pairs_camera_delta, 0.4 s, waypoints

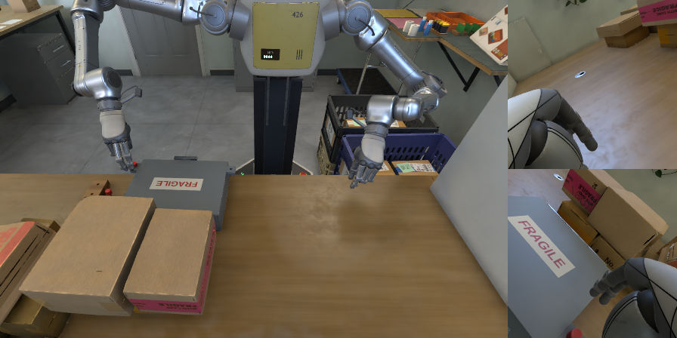R -404 -44 848, 1 73 69, 24 67 -71, 94, tips 10 -3 134, 25 108 136, 6 106 135, -11 43 71. L 307 35 811, -22 79 58, 15 -56 82, 16, tips 15 -28 134, 16 -73 136, 7 -47 80, -11 -43 72. Base. Camera 682, -1 -72 -69

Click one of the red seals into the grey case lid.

R: position x=+1 y=+1 z=+2 grip=-19 thumb thumb_x=+1 thumb_y=+10 thumb_z=+0 index index_x=+0 index_y=-12 index_z=+0 middle middle_x=+0 middle_y=-10 middle_z=+0 ring ring_x=+0 ring_y=+0 ring_z=+0 | L: position x=+0 y=+0 z=+0 rotation rx=+0.0 ry=-0.1 rz=+0.1 grip=+1 thumb thumb_x=+0 thumb_y=+0 thumb_z=+0 index index_x=+0 index_y=+0 index_z=+0 middle middle_x=+0 middle_y=+0 middle_z=+0 ring ring_x=+0 ring_y=+0 ring_z=-1 | base forward=+0 left=+0 turn_left=+0.0
